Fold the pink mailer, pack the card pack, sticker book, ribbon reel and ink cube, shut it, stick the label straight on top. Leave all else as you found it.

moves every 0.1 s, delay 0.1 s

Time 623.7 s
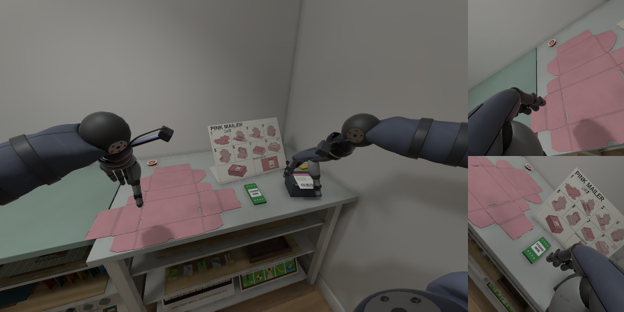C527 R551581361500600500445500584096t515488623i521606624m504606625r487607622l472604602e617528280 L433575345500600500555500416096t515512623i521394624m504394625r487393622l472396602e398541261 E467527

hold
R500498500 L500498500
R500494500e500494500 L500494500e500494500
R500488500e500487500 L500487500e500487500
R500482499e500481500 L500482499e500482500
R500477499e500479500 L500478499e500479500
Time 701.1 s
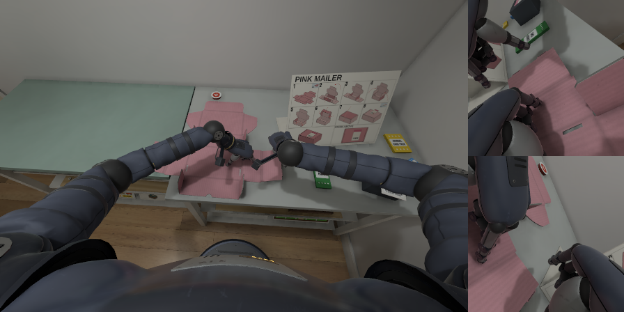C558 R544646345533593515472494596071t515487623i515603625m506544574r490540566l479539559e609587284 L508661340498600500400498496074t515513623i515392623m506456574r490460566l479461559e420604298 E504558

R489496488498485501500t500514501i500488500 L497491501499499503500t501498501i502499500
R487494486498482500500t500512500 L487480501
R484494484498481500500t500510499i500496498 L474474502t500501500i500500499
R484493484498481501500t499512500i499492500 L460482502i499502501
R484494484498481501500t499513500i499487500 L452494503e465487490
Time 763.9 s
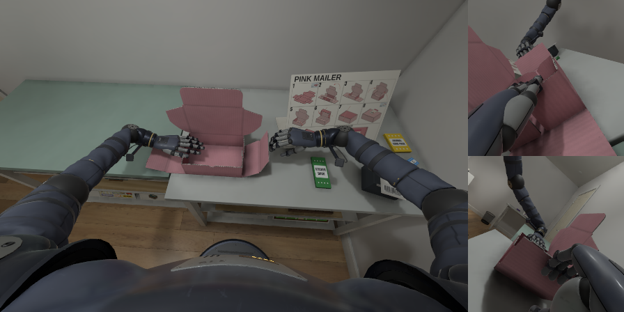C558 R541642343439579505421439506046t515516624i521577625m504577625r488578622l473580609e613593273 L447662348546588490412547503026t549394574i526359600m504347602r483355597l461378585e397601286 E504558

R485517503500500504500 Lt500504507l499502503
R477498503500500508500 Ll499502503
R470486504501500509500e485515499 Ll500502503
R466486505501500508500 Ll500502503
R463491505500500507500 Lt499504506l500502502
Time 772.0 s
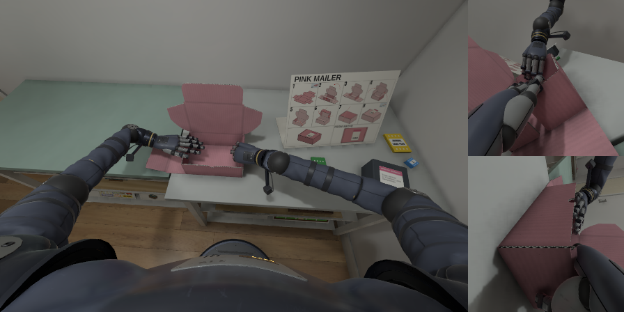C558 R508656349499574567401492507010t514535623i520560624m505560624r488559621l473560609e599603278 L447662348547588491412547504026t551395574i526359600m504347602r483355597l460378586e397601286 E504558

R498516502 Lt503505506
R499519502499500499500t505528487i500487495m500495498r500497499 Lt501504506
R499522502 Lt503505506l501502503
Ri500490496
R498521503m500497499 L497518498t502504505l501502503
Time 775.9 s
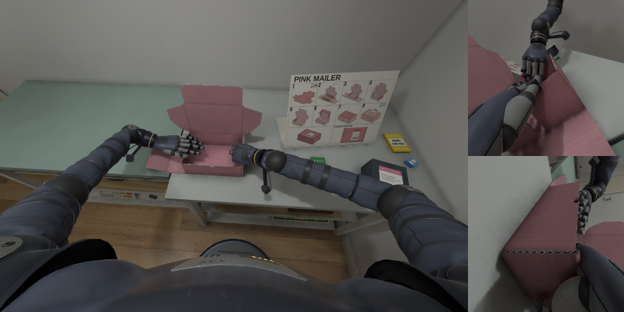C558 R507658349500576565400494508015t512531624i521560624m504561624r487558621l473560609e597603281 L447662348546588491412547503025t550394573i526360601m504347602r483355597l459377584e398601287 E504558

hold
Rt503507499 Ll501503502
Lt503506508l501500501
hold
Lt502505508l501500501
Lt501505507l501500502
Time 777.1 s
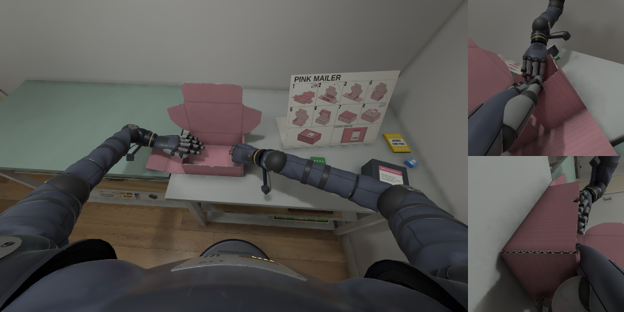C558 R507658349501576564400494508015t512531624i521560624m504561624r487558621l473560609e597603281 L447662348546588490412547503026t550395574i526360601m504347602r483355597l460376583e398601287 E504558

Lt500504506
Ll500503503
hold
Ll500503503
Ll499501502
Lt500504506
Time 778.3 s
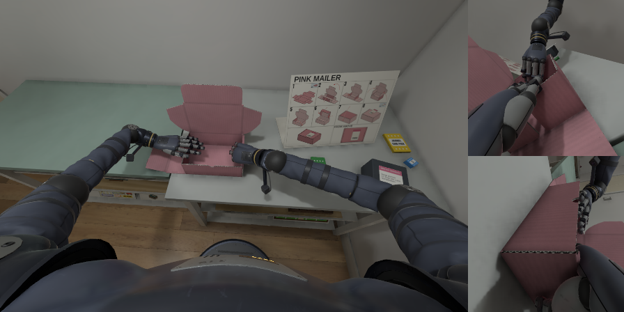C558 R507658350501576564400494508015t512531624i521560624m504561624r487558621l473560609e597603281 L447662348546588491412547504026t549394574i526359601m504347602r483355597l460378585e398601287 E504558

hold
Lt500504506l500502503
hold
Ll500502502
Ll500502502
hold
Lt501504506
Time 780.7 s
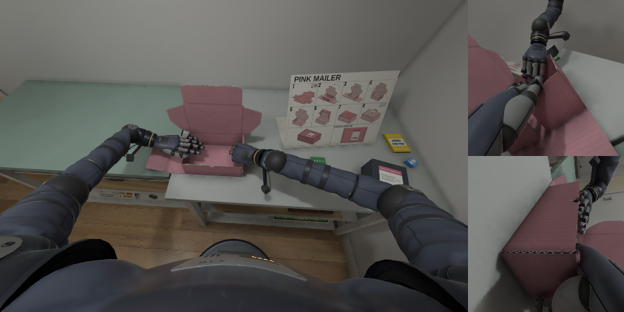C558 R507658350501576564400494508015t512531624i521560624m504561624r487558621l473560609e597603281 L447662348546588491412547504027t550395575i527359600m504347602r483355597l460376584e397601287 E504558

hold
Lt502503505l499500500
Lt501503505
hold
Ll500501501
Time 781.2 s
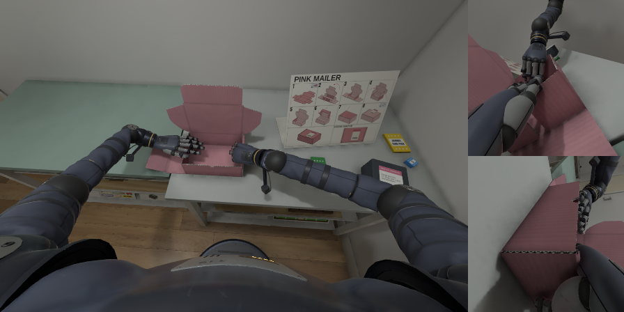C558 R507658349501576565400494508015t512531624i521560624m504561624r487558621l473560609e597603281 L447662348546588491412547504026t549394574i527359600m504347602r483355597l460377585e397601287 E504558

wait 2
Lt502504506
hold
Lt503505506
Lt504506506i500500499
hold
Lt505506507i500500499
Lt504505507i500496495
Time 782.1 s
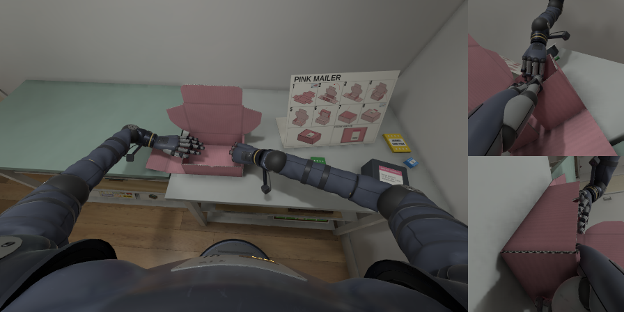C558 R507658349501576564400494508015t512531624i521560624m504561624r487558621l473560609e597603281 L447662348546588491412547503025t550394574i526361602m504347602r483355597l460377585e398601287 E504558

Ll499502502
hold
Ll499502502
Lt503506506l500502502
Ll500502503
Ll500501502
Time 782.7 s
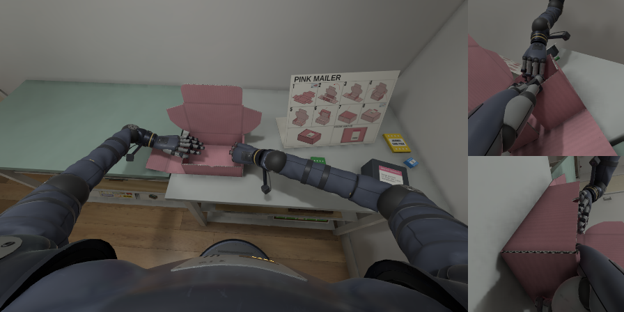C558 R507658349501576564400494508015t512531624i521560624m504561624r487558621l473560609e597603281 L447662348546588490412547503026t551394574i526360601m504347602r483355597l460378585e398601287 E504558

Lt503505507
hold
Lt502504506l499502502
Lt501504505i501497496
hold
Lt501504505l499502502
hold
Lt501503505i500497496
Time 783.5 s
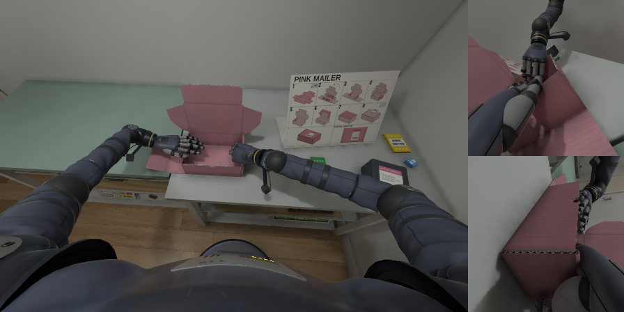C558 R507658349501576564400494508015t512531624i521560624m504561624r487558621l473560609e597603281 L447662348546588491412547503026t549395574i527360601m504347602r483355597l460377585e398601287 E504558

Lt500503505
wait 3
Lt500503505
Ll500501502
Lt499503505
hold
Ll500502503
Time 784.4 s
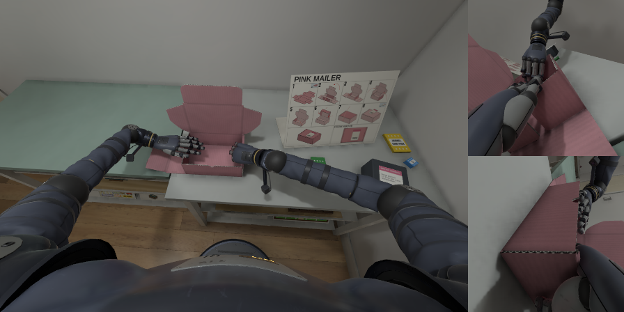C558 R507658350501576565400494508015t512531624i521560624m504561624r487558621l473560609e597603281 L447662348546588491412547504026t548394574i526360601m504347602r483355597l460375583e397601287 E504558

Ll500503503
Ll500504504
hold
hold
hold
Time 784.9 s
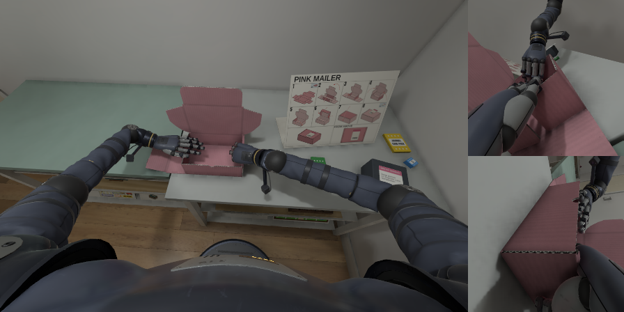C558 R507658350501576565400494508014t512531624i521560624m504561624r487558621l473560609e597603281 L447662348546588492412547504026t547394574i526360601m504347602r483355597l461377586e397601287 E504558

Lt500502505l498502501
Lt501503505
Ll498501500
Lt501503505l498501500
Ll498501500
Ll498501499
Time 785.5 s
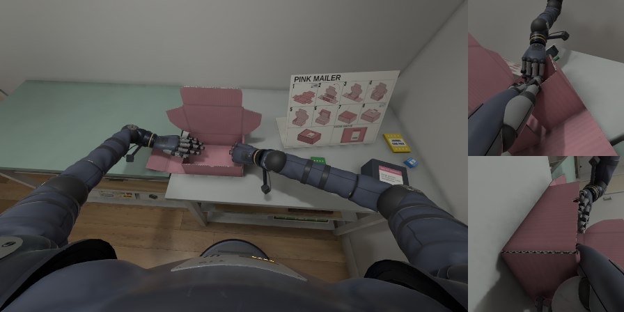C558 R507658350501576565400494508014t512531624i521560624m504561624r487558621l473560609e597603281 L447662348546588493412547505025t548394575i526359601m504347602r483355597l461378587e397601287 E504558

Lt501503504l498501499
Ll499501498
Lt502504504l499500498
Lt505505505l499499497
Lt507507507l500500498
hold
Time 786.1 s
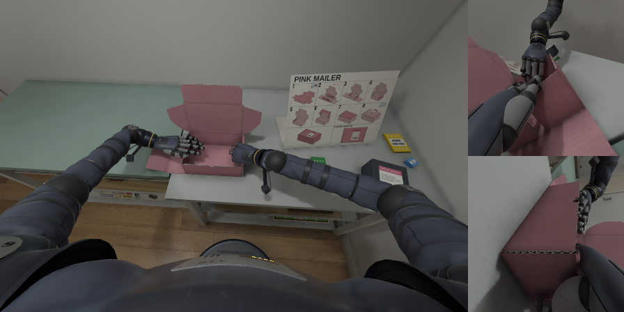C558 R507658349501576564400494508015t512531624i521560624m504561624r487558621l473560609e597603280 L447662348546588491412547503025t549393572i526359601m504347602r483355597l459377584e398601287 E504558

Lt504506508l500501500
hold
Lt502506508l500500501
Lt501506508
Lt499505508l501500502
Lt499504508
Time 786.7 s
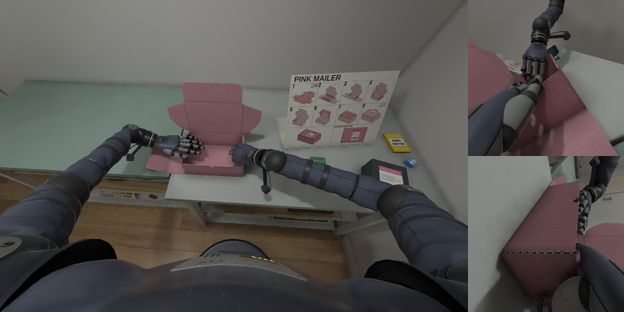C558 R507658349501576564400494508014t512531624i521560624m504561624r487558621l473560609e597603280 L447662348546588489412547502026t551395573i526359601m504347602r483355597l459377583e398601287 E504558

Lt499504508l501501502
Lt498504507
Lt501505507l501502503
Lt502506507
Ll500502503
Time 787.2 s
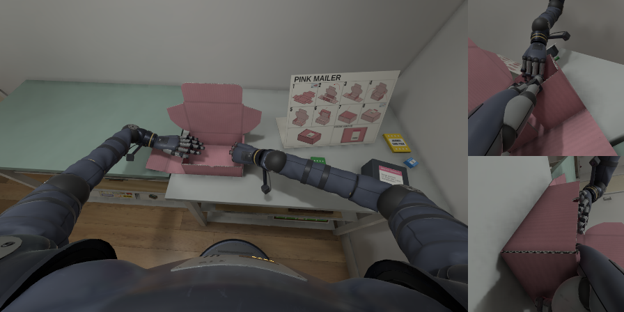C558 R507658349501576564400494508014t512531624i521560624m504561624r487558621l473560609e597603281 L447662348546588490412547503026t551394574i526359601m504347602r483355597l460377584e398601287 E504558

Ll500502503
hold
Ll500502503
Lt501505507
Lt501504507
Lt500504506
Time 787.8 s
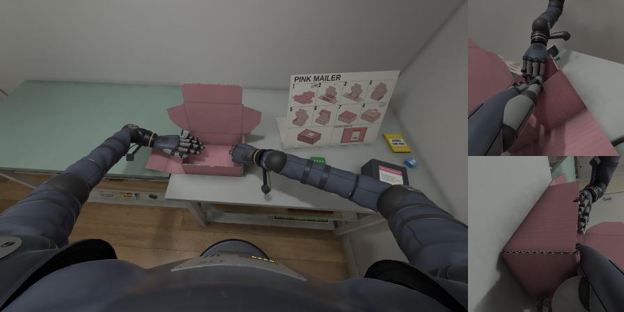C558 R507658349501576564400494508014t512531624i521560624m504561624r487558621l473560609e597603281 L447662348546588491412547503027t550395575i526359600m504347602r483355597l460377585e398601287 E504558

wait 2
Lt502505506
Lt502504506
Lt501504506
Ll499503503
hold
R503516502t504509497i500498499m500499500r500499500
R502510503504499499500t505520493i500493498m500496499r500498499
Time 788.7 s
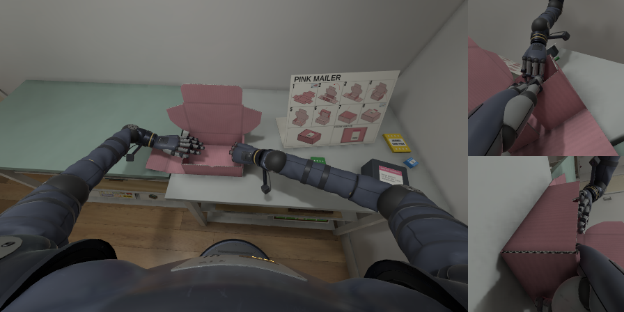C558 R507658350501576564400494508014t512531624i521560624m504561624r487558621l473560609e597603281 L447662348546588491412547504026t549394575i526359600m504347602r483355597l460378586e398601287 E504558

R501503504504498499500t505524491i500491497m500495499r500498499 Ll500501501
R499498504504498501500t504516494i500497499m500499499r500501500l499503500
R496494503t502502499i500507502m500506501r500508501l499507500
R495494503t500493501i500513503m500510502r500510501l500508500 Lt500503506
R495498502502499502500t499492501i500512502m500508502r500509500l500507500 L498517497t499503506l499502502
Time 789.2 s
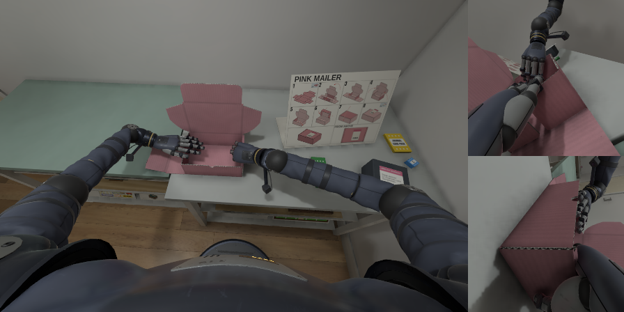C558 R507656349501575566400495507010t516533623i521557623m504560623r487559621l472563609e598603280 L447662348546588491412547504027t551395574i526359600m504347602r483355597l460378585e397601286 E504558

R496501502t499493501i500508501r500505500 L497516494496499503500
Rt499496500i500504500l500502500 L497516491494498503500t498504506l499502503
L498515491493499503500t500504506l499501502
Rt500501500 L498515492493500503500i500500499
Rt500502500i500499500 Lt506505505
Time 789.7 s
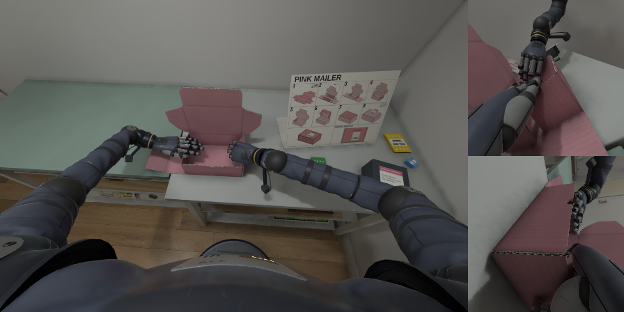C558 R506655349499574567400493506030t515524624i521571625m504567625r487568622l472570609e598603279 L446662345546588487412547500026t546394576i526359600m504347602r483355597l461376584e396601285 E504558

Rt500506499i500498500m500499500r500496500l500495500 Lt507505504i500500499l499504505
R501502502t501514497i500493499m500496499 Lt508505503i501496495l498505505
R502501502t501515496i500492498 L498516495t508505503l498505506
R502500502500500499500i500492498 Ll498505505
R500499501500499498500t502513496i499494498m500497499 Lt507504503i500496495l498504504
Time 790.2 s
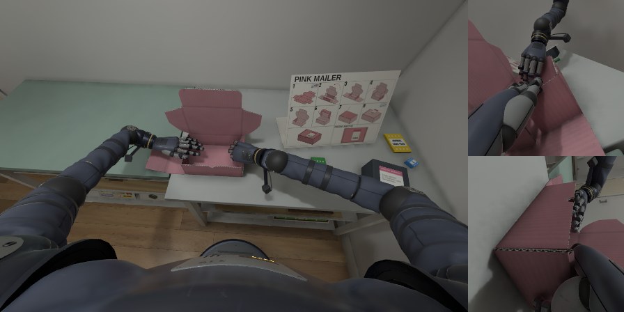C558 R507655349499574567400493506020t515531623i521566625m504565625r487564622l472566609e598603279 L446661345546587486412547499026t547395576i527360602m504347602r483355597l461376584e396601285 E504558

R499498501t502514495i499493498 Lt505503503l498503503
R498497501t503516495i500493498m500497499 Lt505502502l498503503
R498497501t503518493i500493498m500497499
R497497501t503520492i500493498m500497499
Rt503520491m500497499 Ll497504504
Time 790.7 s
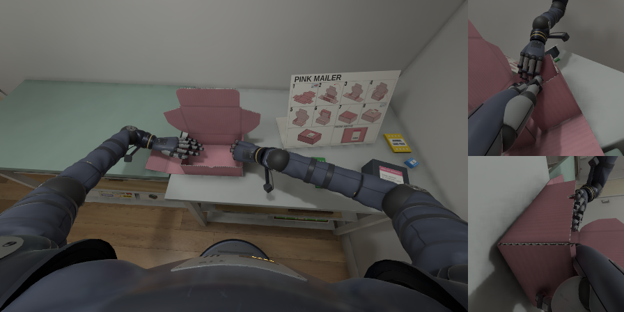C558 R508654350501574567400495506007t516538622i521559623m504561623r487564622l472565609e599601280 L446662345546587486412547499026t549394574i526359600m504347602r483355597l461377585e396601285 E504558

Rt503523490i500490497m500493498r500497500l500498500
Rr500494500l500495500 Lt504504503
Rt503524489i499490497m500493498l500495500 Lt505504503l498504504
Rt503525489m500493498r500496500l500496500 Lt505504503
Rt503526488i499490496r501495498 Lt505503504
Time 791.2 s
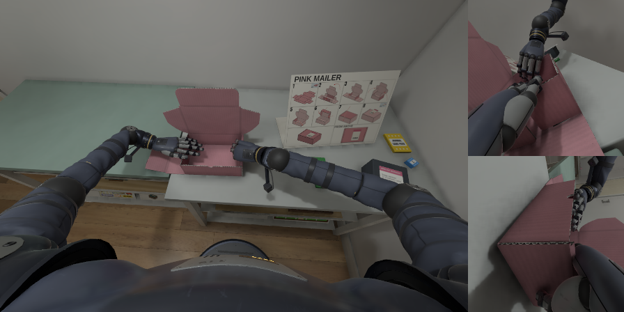C558 R508653349501574567400495506004t515538622i521557623m504558624r487560622l472561609e599601280 L446662345546587486412547499026t548394574i526359600m504347602r483355597l460378585e396601284 E504558

R497500501500500501500m501493497l501498499 Lt504503504l498504504
R497505501500500503500l501498499 Lt503503504l499504504
R498510501500500504500 Lt504505504
R497511501500500501500i500491497r500497499l501499500 Lt506505504l499504504
R495511501500500498500 Lt507505504l499503504
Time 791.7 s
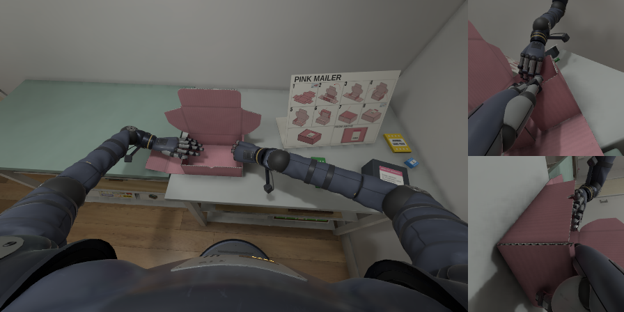C558 R508655349499574567400493506004t515538623i521556623m505557624r488559621l472560609e599602279 L446662345546587486412547499026t549394574i526359600m504347602r483355597l460379586e396601285 E504558

R495514501 Lt506504504
R496517501t504527487i499490496m500494498r500496499l500499500 Ll499503504
R496520502 Ll500502503
R497522502 Lt503503503
R497522502r501496499l500499500
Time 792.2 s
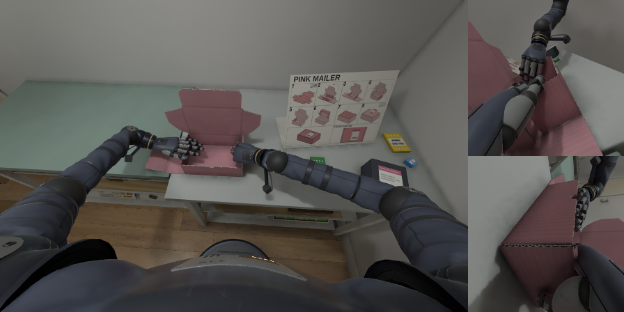C558 R507656350500574567400494506004t512537622i520555623m504556624r487558621l472559609e598603280 L446661345546588486411547499027t552395575i526359600m504347602r483355597l459377585e396601286 E504558

Ll501505506
Rl500498500 Lt502502502
Ll501506506
Rt507525489i500493497m500496498 Lt501502502
Rt506519493i500497498m500498499r500497499l501500500 Lt501502502l500504504
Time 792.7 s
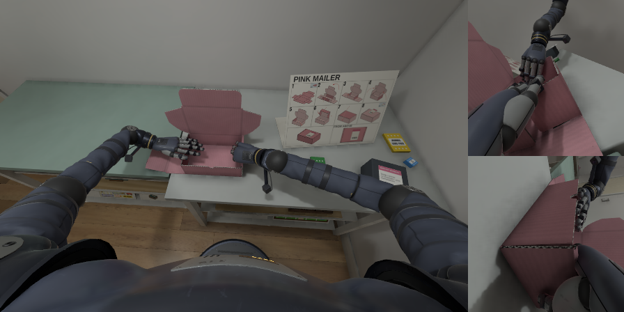C558 R507657350500575566400494507004t511537622i520555623m504556624r488557621l472558609e597603281 L446661345546588486411546499027t551395575i526359600m504347602r483355597l460377586e396601286 E504558

R498521503t506515496i500499500m500499500r500498499 Lt501502503l500502503
Rt506512496i500501500m500500501 Ll500501502
Rt506511498i501502501m500501501r500499500 Lt501501503
Rt505510498m500501500 Lt500501503
Rt505509498i500502501m500501500
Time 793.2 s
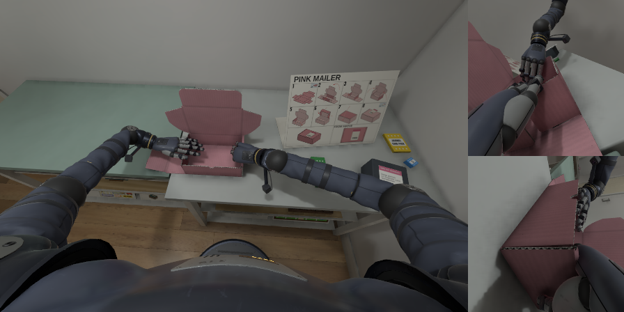C558 R507657350499576565400494507007t511534623i520556623m504556624r488556621l473558609e598602281 L446661345546588486411546499026t550394574i526359600m504347602r483355597l460376584e396601286 E504558

Rt505509498i500502501m500501500 Lt500502502l500505505
Rt505509498
Rt505508498 Lt503503502l500504504
Ri500501500 Lt504503503l500503504
hold
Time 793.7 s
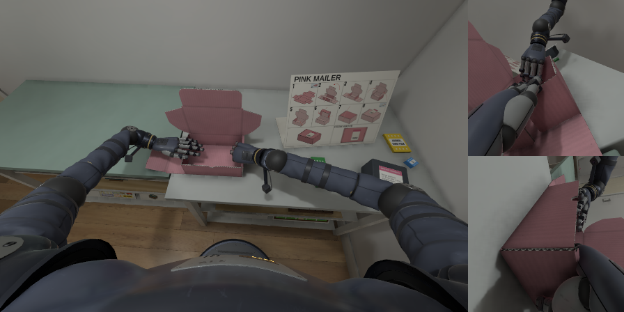C558 R507658350499576564400494507011t511532624i521558624m504557624r488556621l473558609e598602281 L446662345546588486411546499026t548394574i526359600m504347602r483355597l460378585e396601286 E504558

Rt504508498m500501500 Li500500499
Lt502502503
R501518503 Lt501502503i500500499
Li501496495
Ll500505505
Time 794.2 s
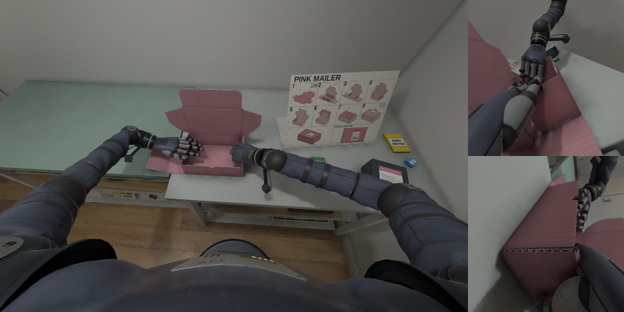C558 R507658350499576564400494507012t511532624i521559624m504558624r488555621l473558609e597602281 L446662345546588486411546500025t549394574i526361602m504347602r483355597l460377584e396601286 E504558

Lt501502503
Li500496495
Ll499504504
Ll499503504
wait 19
Ll500505505
hold
hold
hold
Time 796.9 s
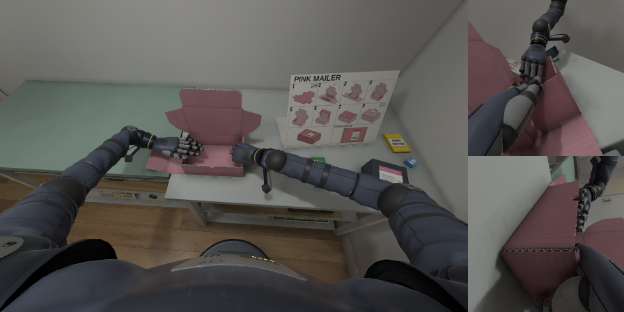C558 R506658350499576564400494507012t511531624i521559624m504558624r488555621l473558609e597602281 L446662345546588486411546499026t549394574i526359600m504347602r483355597l460379586e396601285 E504558

Ll500504504
Lt502502502
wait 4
Lt502502503l500503503
hold
Ll500502503
hold
Li500501500
Ll500502503
Lt502503503
Li501495494
hold
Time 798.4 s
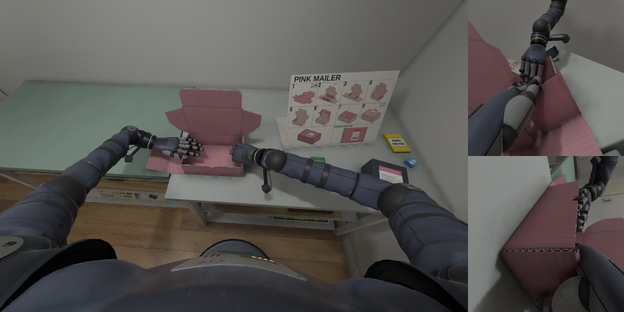C558 R507658350500576564400494507012t511531624i521559624m504558624r488555621l473558609e597602281 L446662345546588486411546500024t548394574i526362604m504347602r483355597l460375583e396601286 E504558

Lt502502503l499505505
Lt502501502
Lt503502502
Lt502502503l499504504
Ll499504505
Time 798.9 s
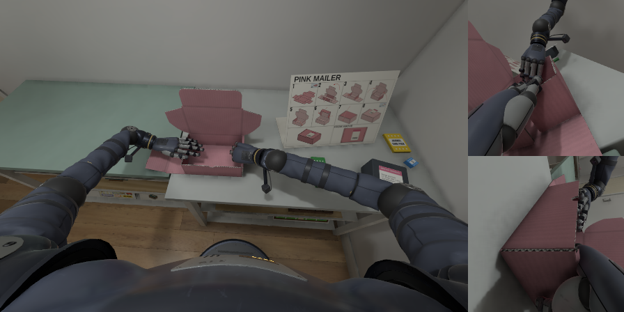C558 R507658350499577564400494507012t511531624i521559624m504558624r488555621l473558609e597602281 L446662345546588486411546499025t548394574i527360601m504347602r483355597l460378585e396601286 E504558

R501514503t505516496i500497499m500498500r500499500
R501506503t506527490i500491497m500495498r500498499l500499500 Lt503503503l500504505
R500500503t506524491i500493497m500496498r500500499l499500500 Ll500504505
R498496503504499501500t504511496i500502500m500503500r500504500l499505500 Li500497496
R496494502t502497500i500510502m500509502r500507500l500507500 L498516497497500503500
R495496501t501493501i500511503m500510502r500510500l501508500 L498517498499499503500l499504505
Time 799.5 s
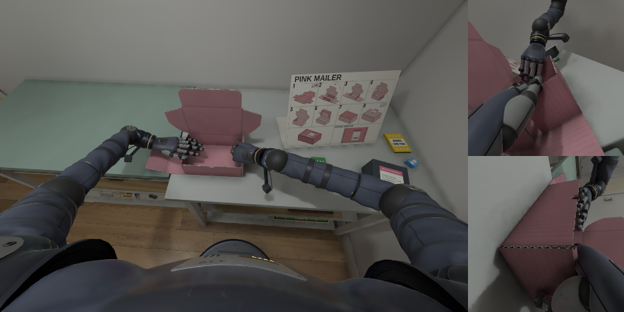C558 R507656349501576566400495507008t515534624i521557623m504558624r488558621l472561609e598602280 L446661345546588486412547500026t550394574i526360601m504347602r483355597l461376584e396601284 E504558

R496499502502499502500t500493501i500509502l500507500 L499518499500499502500t501502503
Rt500495500i500505501 L499519499500500502500l498504504
Rl500502500 L499519499499500503500l498505505
Rt499500500 Ll498505505
Rt500506500i500498500m500495500r500496501l500495500
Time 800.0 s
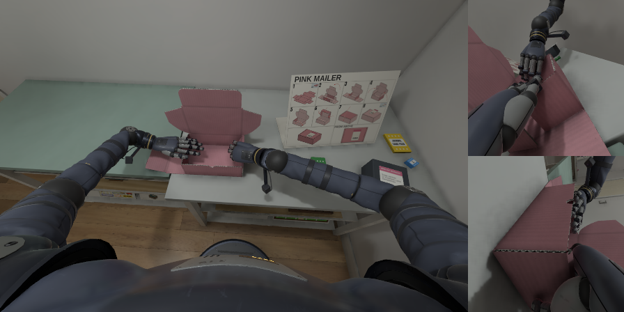C558 R506655350499574567400493506027t515525624i521569626m504566625r488567621l472569609e598603280 L446662347547588492412547502025t549394573i526359601m504347602r483355597l461378587e396602284 E504558

R501503503
R502503502499500499500t500506500m500499500r500495500l500495500
R501502502499500498500t500506498i500495499m500498499r500496500l500497500 Lt501503505
R500501503t502517494i499488497m500494497 Ll498502501
R499500503t503527488i499483494m500490495r500495498
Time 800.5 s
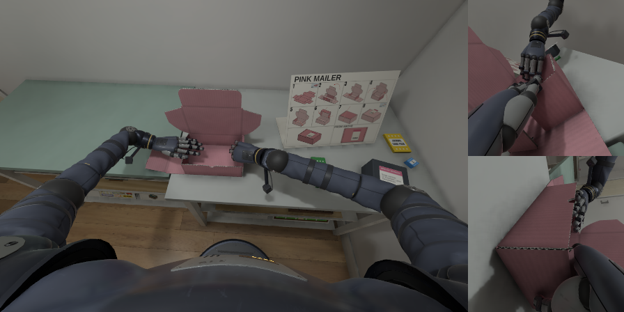C558 R507655349500574567400495506017t515532624i521565626m504564625r487561622l472562609e599602280 L446662347547588493412547502025t549394573i526359601m504347602r483355597l460379588e395602284 E504558

Rt504527487i499486494m500491496r500495498 Ll499501500
Rt504526488i500491496m500494498l500498500 Ll500500498
Rt504524489i500492497 Lt501504507l500499497
Rr501497499 Ll500498496
Rt504526488i500490497m501493498l500498500 Lt500505507l500497494
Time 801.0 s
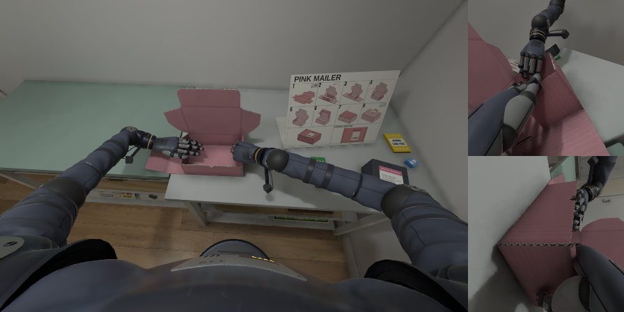C558 R508655350501574567400495506004t515538622i521557623m504558623r487559621l472560609e599602280 L446662346546588490412547500025t551393571i526359601m504347602r483355597l460382591e396602284 E504558

Rl500498500 Lt499505508l500495493
Lt499504508l501496493
Rr500497499l501497499 Lt498504508l501498495
Lt497504509l501498496
Lt498505509
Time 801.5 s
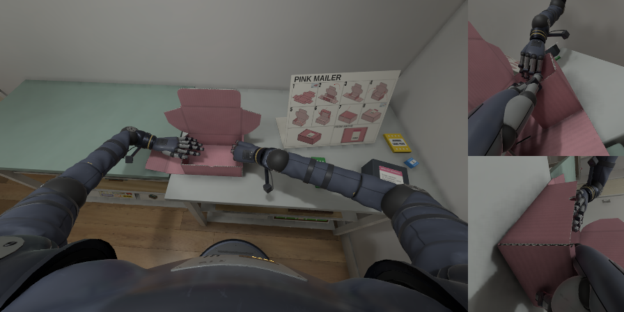C558 R508655349501574567400495506004t515538622i522556624m505557624r488558621l472559609e599602280 L446663346547588489412547500025t550393571i526359601m504347602r483355597l461377582e396602285 E504558

Rr500496499 Lt498505509l499499499
R496502501 Lt499506510l499499500
R496505501i499491497 Lt498505510
R496507501r501496498 Ll499500501
R496509501m500495498 Lt498506510
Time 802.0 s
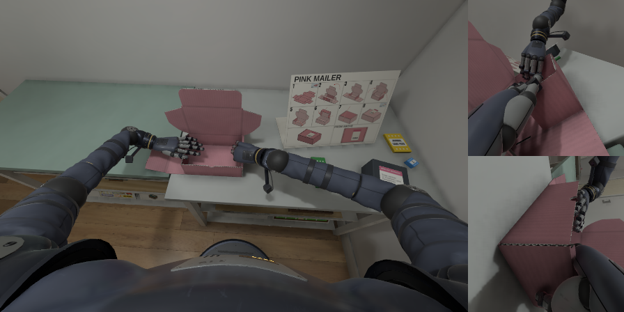C558 R508656350500574567400495506004t515538622i521556624m505557624r487558621l472558609e598602280 L446662346547588489412547500025t551393572i526359601m504347602r483355597l460375581e396602285 E504558

R496512501 Ll499501502
R496515501i499492497 Lt500507510
R497518501t504527487i499489495r500498499 Lt502508511l500501502
R497520502 Lt502508511
R497521502
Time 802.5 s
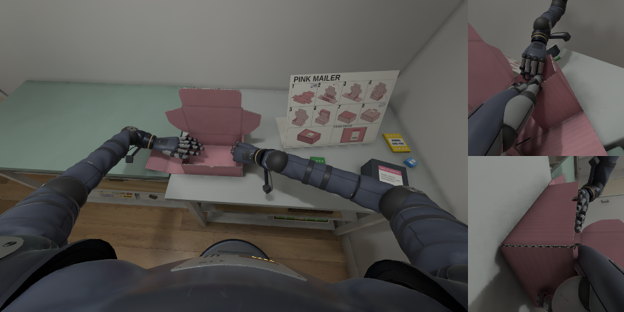C558 R507657350500574567400494506004t513537622i521555623m504556623r488557620l472558609e598603280 L446662347547588489412547500026t550394574i526359600m504347602r483355597l459376583e396602286 E504558

Lt502508510l500501502
hold
Ll500502503
hold
Lt502507508l500501501
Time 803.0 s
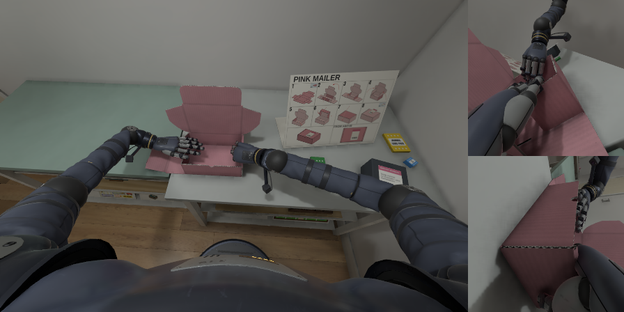C558 R507657350500575566400494507004t511537622i521555623m504556623r488557620l472558609e597603281 L446662347547588489412547500027t550395576i526359600m504347602r483355597l459377586e396602286 E504558

Rt507528488i500491496
Rt506521492i500494498m500498499r500499500l500499500 Lt502506508l501500500
R498520503t505516495i500497499m500499500r500500501 Lt502505507
Rt505512496i500499499m499500500l501500500
R498520503t505510498i499500500m500501501
